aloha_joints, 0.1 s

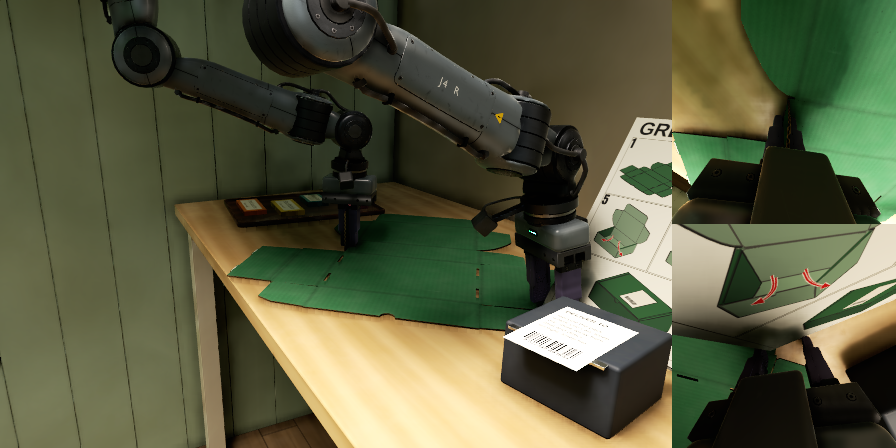R joints 15 5 -7 57 -7 -62 24, 523 -256 24, 17 -4 -99, -21 -98 0, 50. L joints 1 -2 -18 73 6 -75 60, 402 128 22, 0 0 -100, 75 -66 0, 6. Torso joints 631. Base. Camera -31 -716 322, 41 87 -28, 90 -43 0
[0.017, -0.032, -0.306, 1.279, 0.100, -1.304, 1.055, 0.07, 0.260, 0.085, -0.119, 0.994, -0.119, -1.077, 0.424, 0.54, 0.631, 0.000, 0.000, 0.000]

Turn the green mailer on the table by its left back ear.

[0.018, -0.028, -0.308, 1.279, 0.095, -1.309, 1.048, 0.00, 0.261, 0.085, -0.120, 0.991, -0.118, -1.075, 0.424, 0.53, 0.631, 0.000, 0.000, 0.000]
